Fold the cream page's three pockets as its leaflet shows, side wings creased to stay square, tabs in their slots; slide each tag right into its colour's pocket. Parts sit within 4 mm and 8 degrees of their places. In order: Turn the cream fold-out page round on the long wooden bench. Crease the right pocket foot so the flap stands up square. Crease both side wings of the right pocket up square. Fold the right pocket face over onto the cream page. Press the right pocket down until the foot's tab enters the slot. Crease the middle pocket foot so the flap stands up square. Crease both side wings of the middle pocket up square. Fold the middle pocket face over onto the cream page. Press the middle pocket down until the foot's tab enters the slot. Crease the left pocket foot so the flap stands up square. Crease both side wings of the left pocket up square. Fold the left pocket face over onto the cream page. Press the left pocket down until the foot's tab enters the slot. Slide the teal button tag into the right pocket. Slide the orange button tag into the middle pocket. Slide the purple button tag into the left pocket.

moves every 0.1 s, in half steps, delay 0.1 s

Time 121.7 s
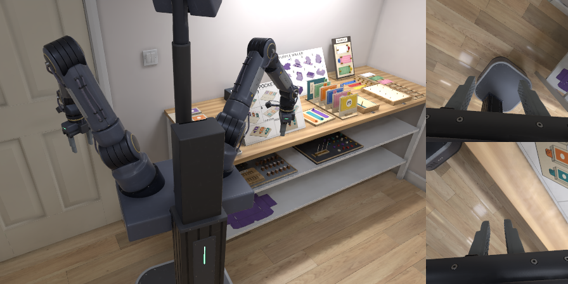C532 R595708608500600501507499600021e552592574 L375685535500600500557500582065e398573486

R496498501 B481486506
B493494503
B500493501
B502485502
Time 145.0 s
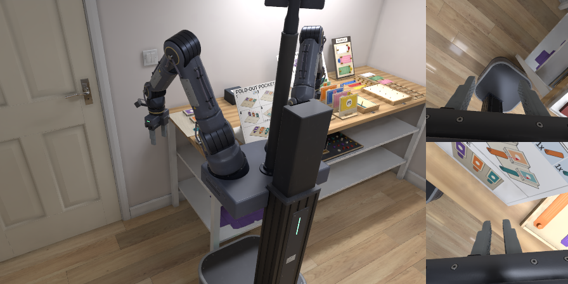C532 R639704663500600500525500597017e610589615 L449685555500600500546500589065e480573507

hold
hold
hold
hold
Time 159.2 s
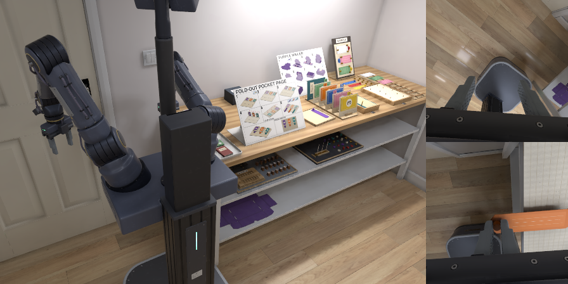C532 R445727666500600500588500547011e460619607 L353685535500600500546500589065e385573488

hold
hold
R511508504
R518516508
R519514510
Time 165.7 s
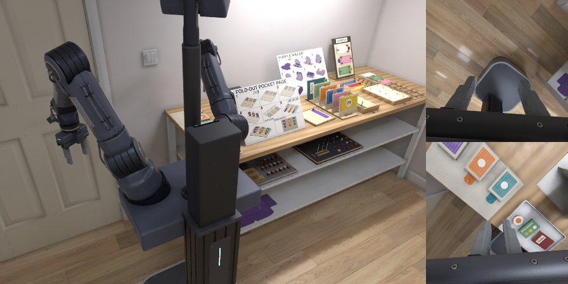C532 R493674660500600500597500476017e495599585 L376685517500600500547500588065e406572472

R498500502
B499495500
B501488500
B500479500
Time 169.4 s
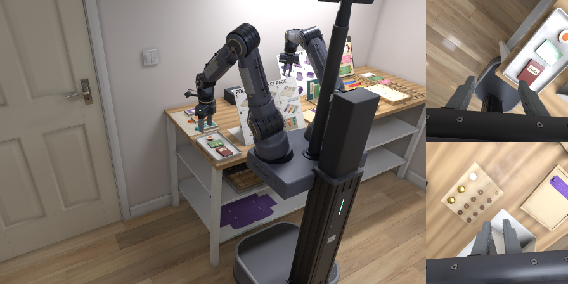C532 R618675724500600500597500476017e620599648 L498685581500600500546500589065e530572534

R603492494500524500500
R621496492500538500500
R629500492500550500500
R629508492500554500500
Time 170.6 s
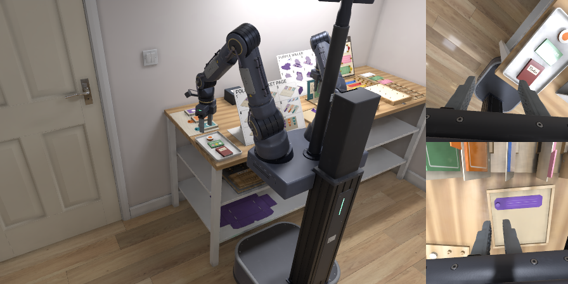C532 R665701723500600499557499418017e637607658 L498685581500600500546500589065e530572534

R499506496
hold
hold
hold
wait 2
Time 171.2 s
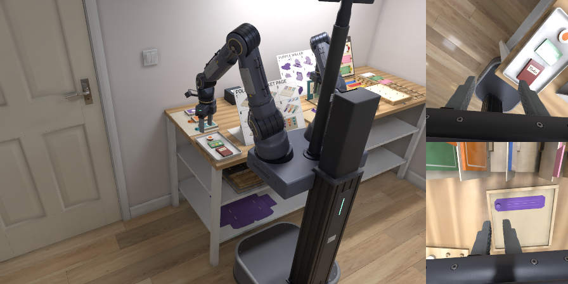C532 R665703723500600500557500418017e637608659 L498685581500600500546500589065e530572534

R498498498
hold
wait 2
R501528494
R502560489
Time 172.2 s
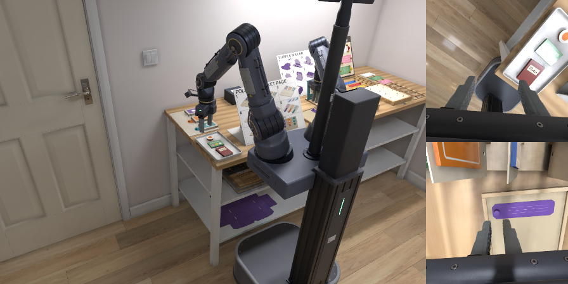C532 R665718722500600500556500417017e637615663 L498685581500600500546500589065e530572534

R500526498
R500508498
hold
hold
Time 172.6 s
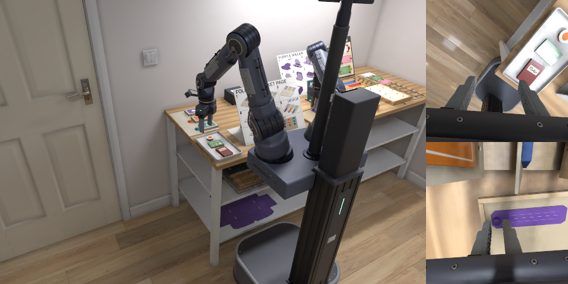C532 R665726722500600500556500417017e637620665 L498685581500600500546500589065e530572534

R500506498
R500514498
R500514498
R500510500
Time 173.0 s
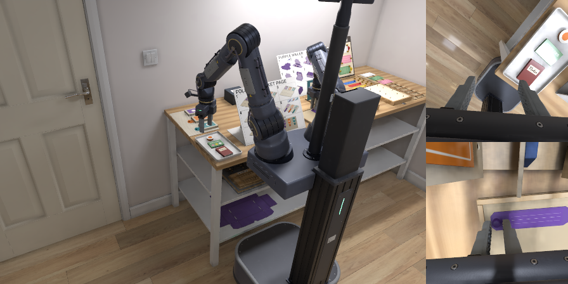C532 R665728722500600500556500417017e637622666 L498685581500600500546500589065e530572534

R500504500
hold
hold
R500498498500500500493
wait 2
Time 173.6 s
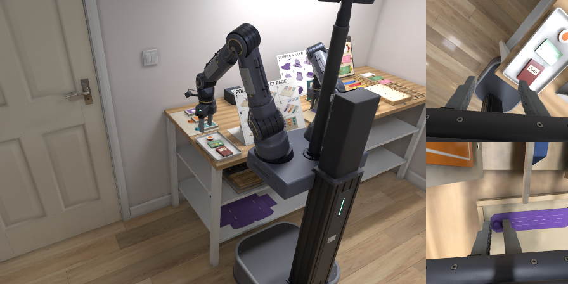C532 R665729722500600500556500417017e637623666 L498685581500600500546500589065e530572534

hold
R502498498502500500496
hold
R500498498500500500496
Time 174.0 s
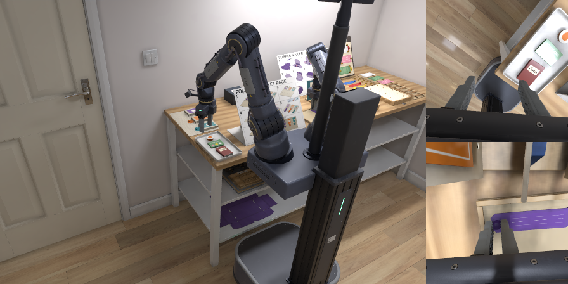C532 R665729722500600500556500417011e637622666 L498685581500600500546500589065e530572534

hold
R502486498
R502460498
R500430498
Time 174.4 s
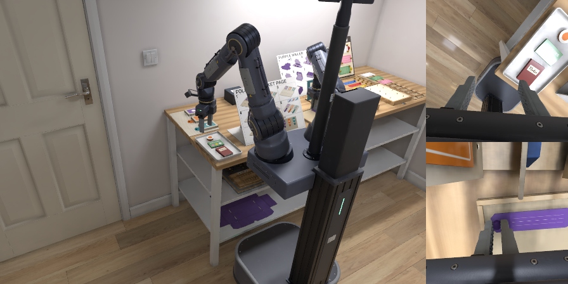C532 R665727722500600500556500417011e637622666 L498685581500600500546500589065e530573534

R500404498
R500386498500496500500
R500372498500490500500
R499366496500482500500e500440461
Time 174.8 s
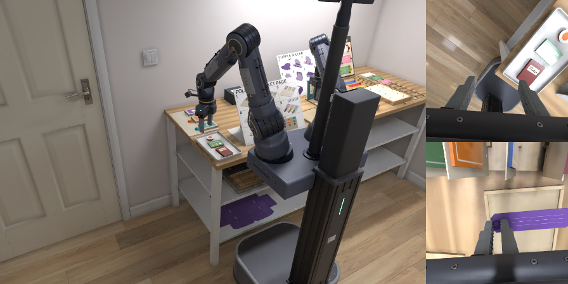C532 R665706722500600500558500418011e637610660 L498685581500600500546500589065e530572534

R499364494498474500500
R494368491498468500500
R489368488500464500500
R475386469500464498500
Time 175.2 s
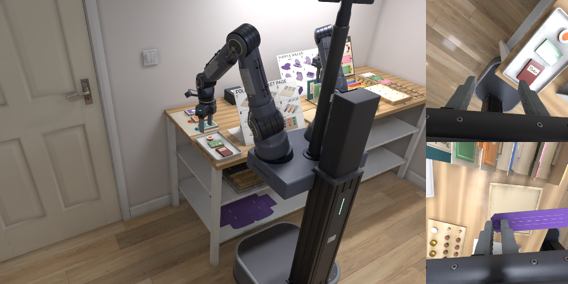C532 R664677721500600500573500432011e638597651 L498685581500600500546500589065e530573534

R451410445500462500500
R430444425500462500500
R419476411498464500500e487440413
R413494405498468500500
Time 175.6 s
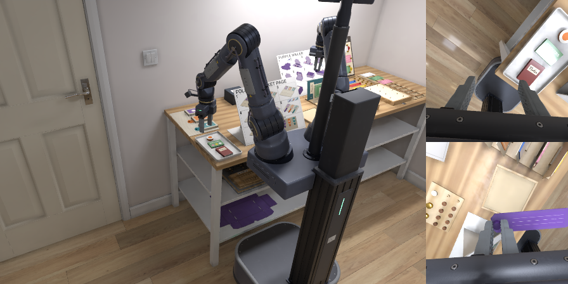C532 R653660708500600501589500455011e639583636 L498685581500600500546500589065e530573534

R418504410498472500500
R427506420500478500500
R441504435500484500500
R461502455500490500500
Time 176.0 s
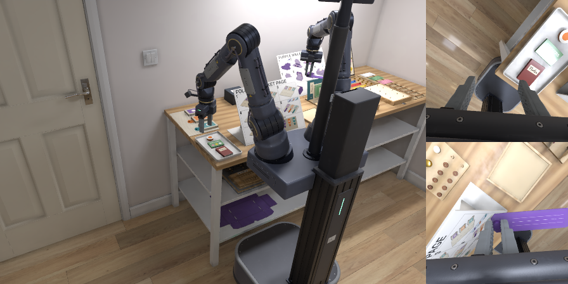C532 R636661690500600501596500473011e640573618 L498685581500600500546500589065e530572534

R483502479
R497500495
R502498500498500500500
hold
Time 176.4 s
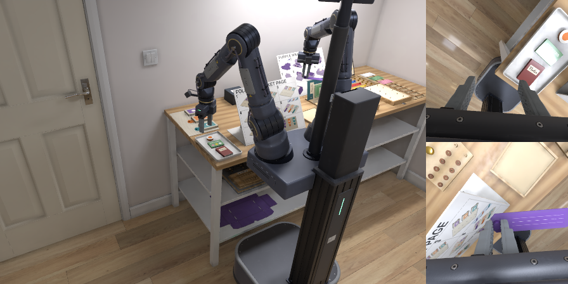C532 R632661686500600500597500476011e641572614 L498685581500600500546500589065e530572534

hold
B500502500
B500507500
B500515500
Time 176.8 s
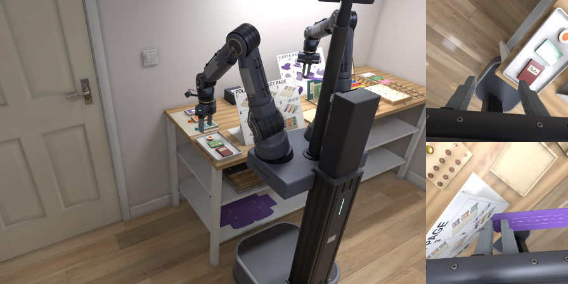C532 R632661686500600500597500476011e641572614 L498685581500600500546500589065e530572534

B501524500
B501531500
B501539500
B501545500
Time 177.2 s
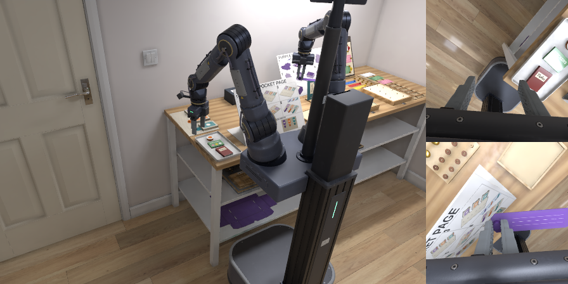C532 R622661681500600500597500476011e633572610 L488685576500600500546500589065e522572530

B501551500
B501556500
B502562500
B502565500
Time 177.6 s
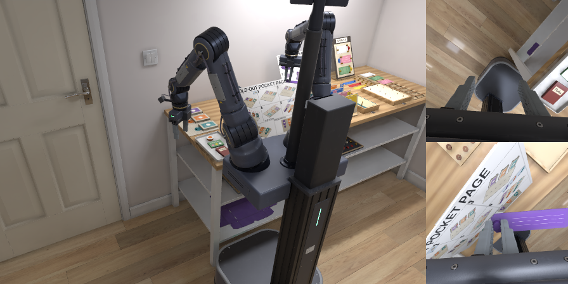C532 R603661670500600500597500476011e614572599 L468685565500600500546500589065e503572519

B501567500
B501571500
B502571500
B502573500
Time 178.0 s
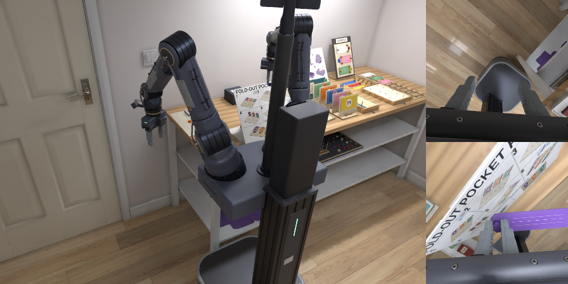C532 R577661656500600500597500476011e588572586 L442685551500600500546500589065e477572506

B502572500
B501572500
B501568500
B501563501
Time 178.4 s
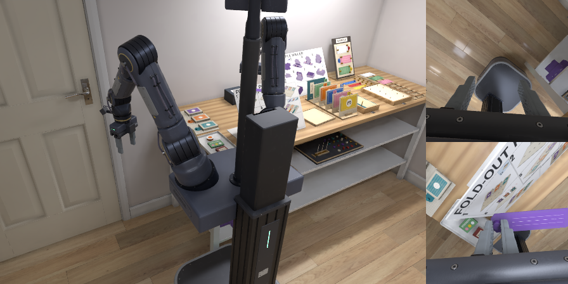C532 R549661641500600500597500476011e561572571 L414685536500600500546500589065e450572491

B502559501
B502555500
B501550499
B501542500
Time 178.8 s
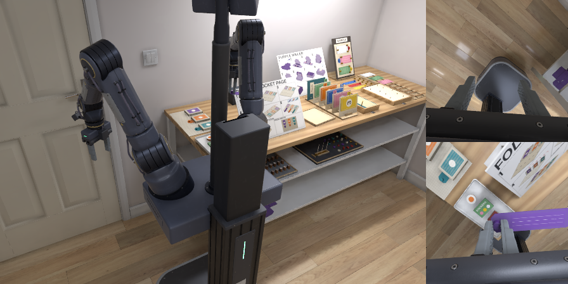C532 R527661629500600500597500476011e538572559 L392686524500600500546500589065e427572479

B501535500
B501528500
B500521500
B500513500
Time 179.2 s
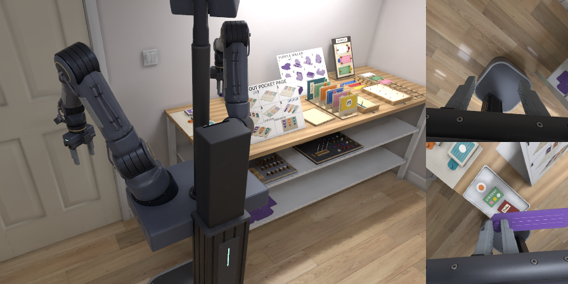C532 R514661622500600500597500476011e524572551 L380685517500600500546500589065e413572471

B501505500
B510504500
B524508500
B538514500
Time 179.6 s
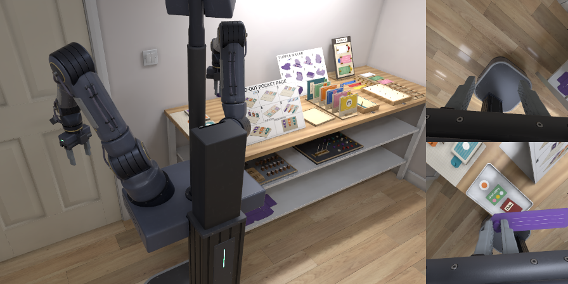C532 R512661622500600500597500476011e520572551 L377685518500600500546500589065e409572471

B547518500
B549518499
B545517499
B533512500
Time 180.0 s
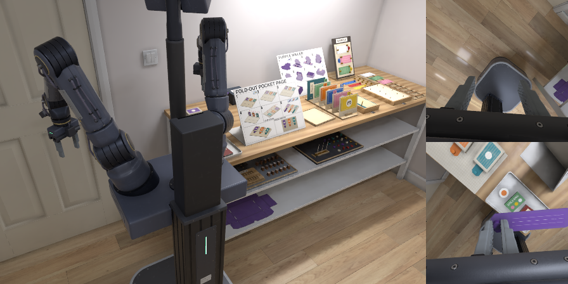C532 R494661637500600500597500476011e505572563 L360686532500600500546500589065e394572483

B518507500
B510501500
B517499500
B533499500
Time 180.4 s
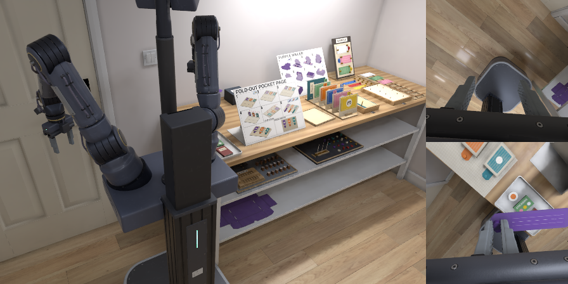C532 R489661641500600500597500476011e498572570 L354685537500600500546500589065e386572489

B545500500
B546500501
B536500501
B520500500
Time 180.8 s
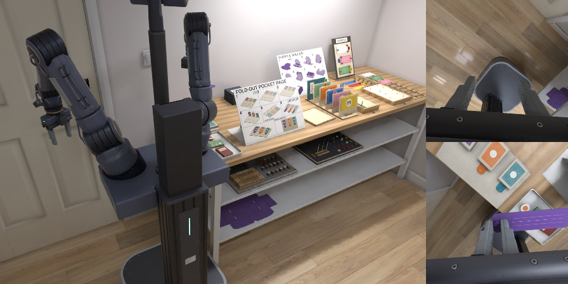C532 R479662659500600499597499476011e489572585 L345686554500600499546500589065e378572505

hold
hold
hold
hold
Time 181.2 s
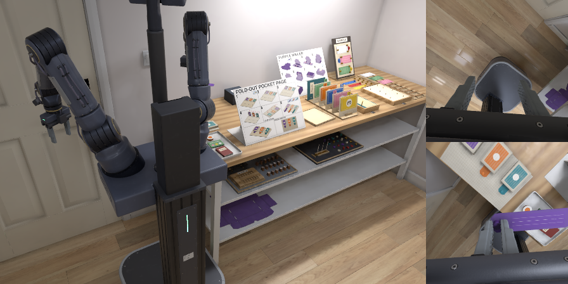C532 R479661659500600500597500476011e488572588 L344685555500600500546500589065e376572508

hold
hold
hold
hold
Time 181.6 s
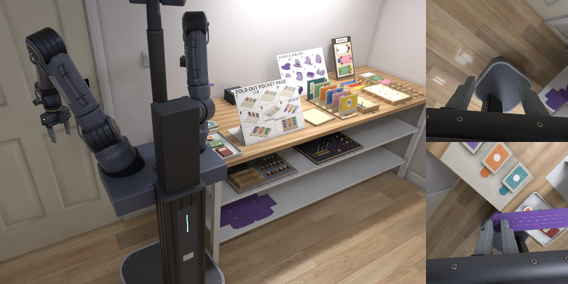C532 R478661661500600500597500476011e487572589 L344685556500600500546500589065e376572509

hold
R500502500
R494522501
R487546505
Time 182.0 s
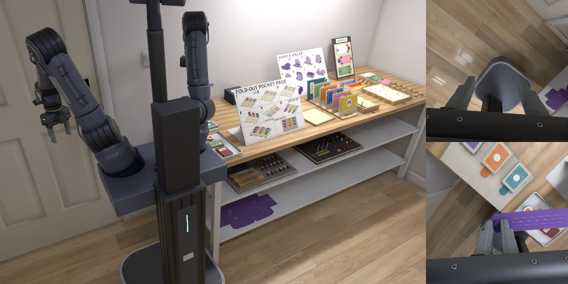C532 R478662661500600500597500476011e487572589 L344685556500600500546500589065e376572509

R478572511500492500500
R471590517500484500500
R466608520500472500500
R462616521502464502500
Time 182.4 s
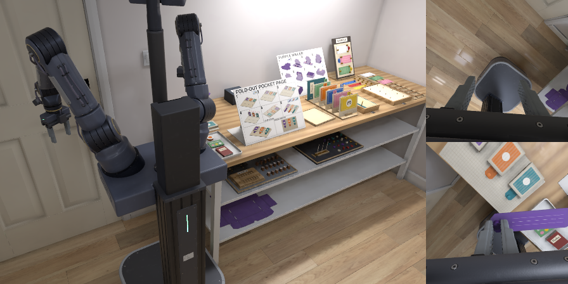C532 R473679664501600499599499484011e479576597 L344685556500600500546500589065e376572509

R460620521502456502500
R458616524502452502500
R453616527502450500500
R445606531500452500500
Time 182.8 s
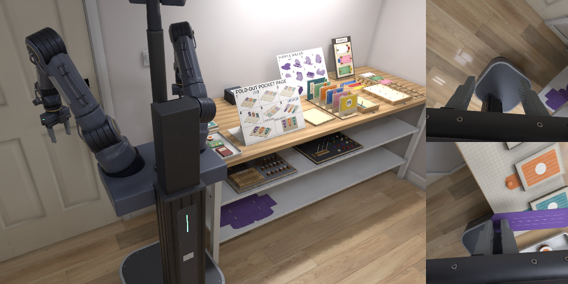C532 R463705669500600500599500517011e471588613 L344685556500600500546500589065e376572509

R425572541500458502500e456572549
R405540554502464502500
R400518555502476502500
R411516551502488500500
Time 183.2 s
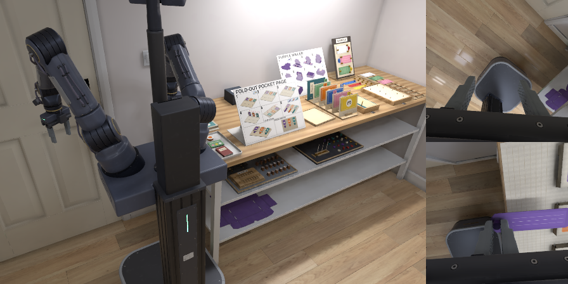C532 R446719678501600500589500545011e461603624 L344685556500600500546500589065e376573509

R438524543
R465530534
R493530522500500502500
R509524512
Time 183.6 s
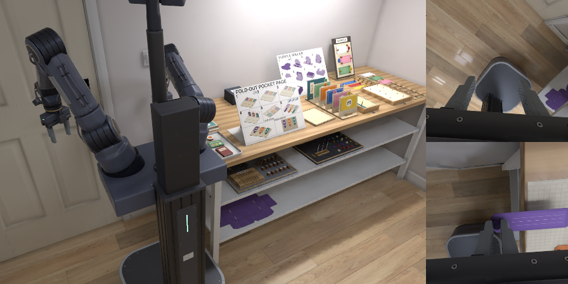C532 R434725687501600500588499548011e453616628 L344685556500600500546500589065e376573508

R511512504
hold
hold
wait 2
R504500499
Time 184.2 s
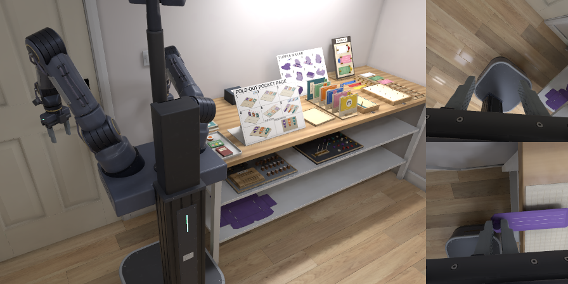C532 R435727688500600500588500548011e454619630 L344685556500600500546500589065e376573508

hold
hold
hold
R507502503
R511508506
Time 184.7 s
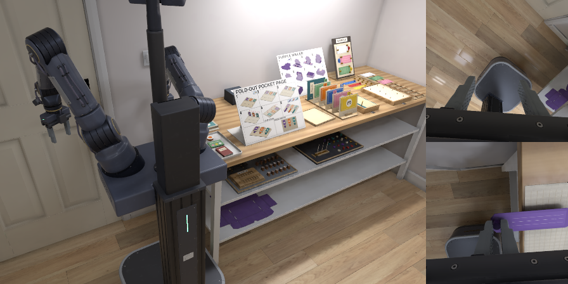C532 R435728688500600500588500548011e454619630 L344685556500600500546500589065e376573508

R516510507500502500500
R514510509
R514506509
R516504507
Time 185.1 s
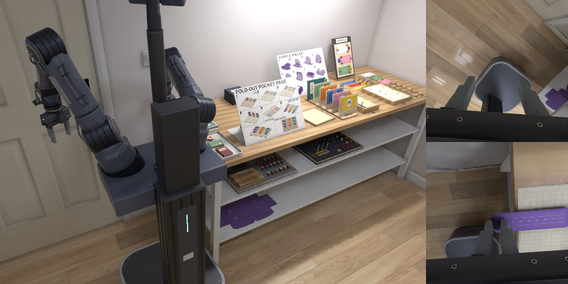C532 R438730690500600500588500547011e455621632 L344685556500600500546500589065e376573508

R517502504
R518500506
R516498507
R516498507498500502500
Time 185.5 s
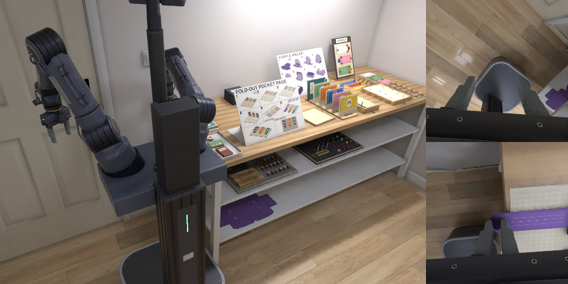C532 R442730692500600500588500547011e457622633 L344685556500600500546500589065e376573508

R513500505
R513500505499500504500
R509498502
hold
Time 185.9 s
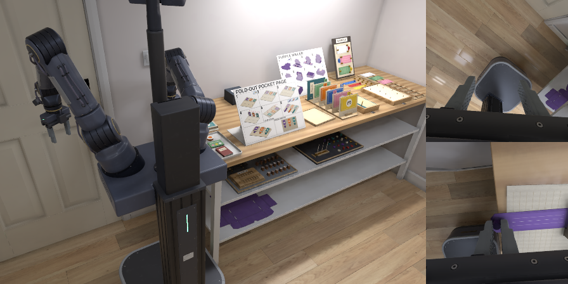C532 R444731693498600499588502547011e460622634 L344685556500600500546500589065e376573508

hold
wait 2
R501498506502506498500
R501498512502512498500
R498498509500510500500
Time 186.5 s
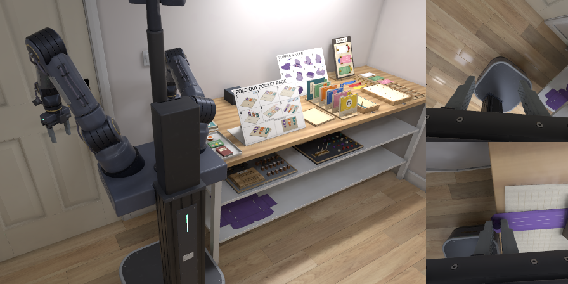C532 R444730694499600499589501545011e460623635 L344685556500600500546500589065e376573508

R500500502500504500500
hold
hold
R502498500500500500510
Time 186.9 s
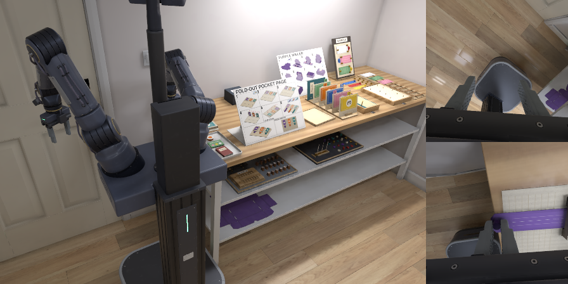C532 R444731695499600500591501542011e460624635 L344685556500600500546500589065e376573508

R502498500500500500506
hold
hold
hold
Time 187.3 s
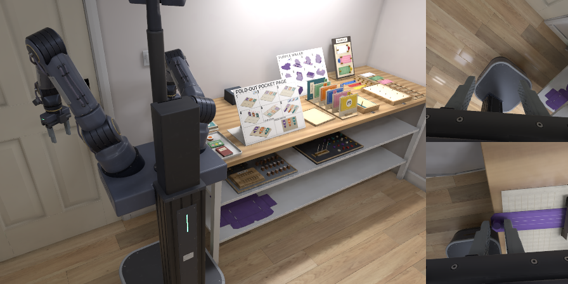C532 R444731695499600499591501542018e460624635 L344685556500600500546500589065e376573508

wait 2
R509498502
R518500506502500498500
R529500512
R540500516
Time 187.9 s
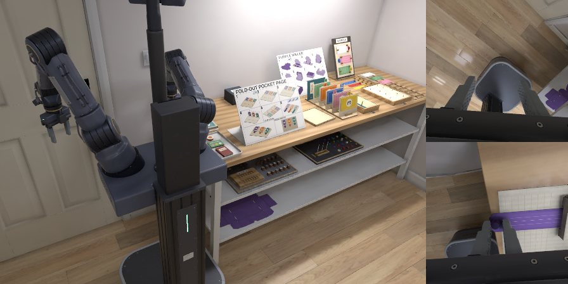C532 R446731696500600500591500542017e460624635 L344685556500600500546500589065e376573508

R551498519
R554498521
R549498520
R543498517
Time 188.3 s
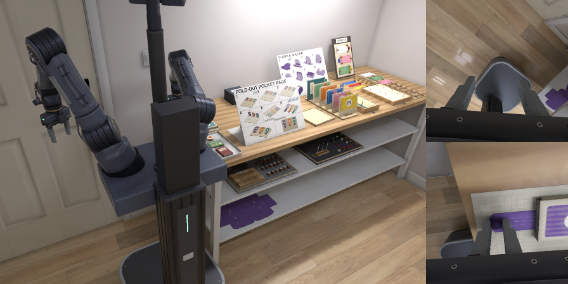C532 R456731700500600500591500542017e466625638 L344685556500600500546500589065e376573508

R531498512
R522498507
R511498504
hold
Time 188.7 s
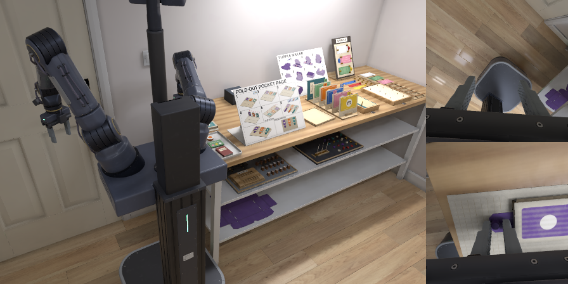C532 R463731704500600500591500542017e470627640 L344685556500600500546500589065e376573508

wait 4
R500498498
hold
hold
hold
R499490496
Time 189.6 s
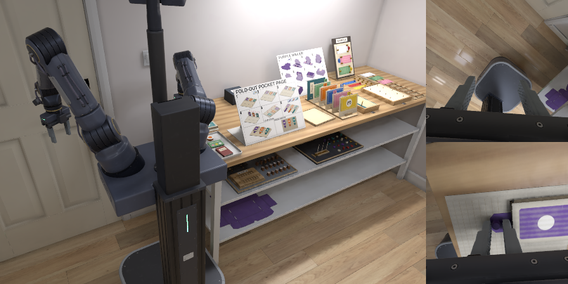C532 R463731704500600500591500542017e470627640 L344685556500600500546500589065e376573508

R497478497
R500452498
R502434498
R502450498
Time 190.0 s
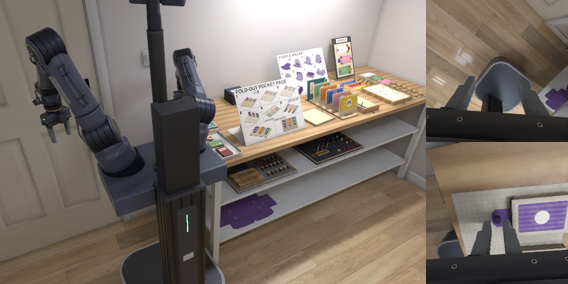C532 R462724704500600500591500542017e470623639 L344685556500600500546500589065e376573508

hold
hold
hold
R502498498
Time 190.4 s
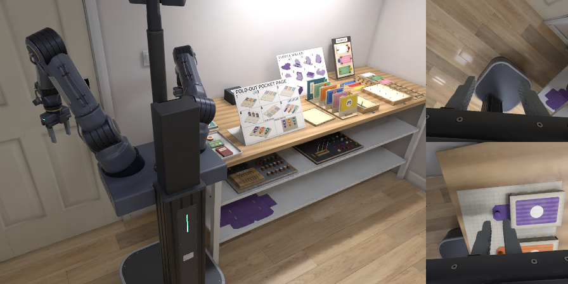C532 R462720704500600500591500542017e471620637 L344685556500600500546500589065e376573509

hold
R499480496500500500540e492490493
R500448492500500500540
R497426468500500500540
R495426431500500500537
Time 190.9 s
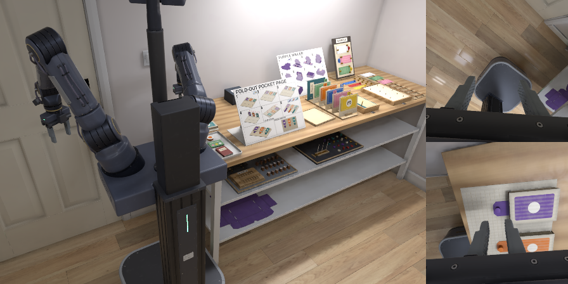C532 R462713702500600500591500542030e470616636 L344685556500600500546500589065e376572509

R492436401
R492448389
R491456383
R492460383
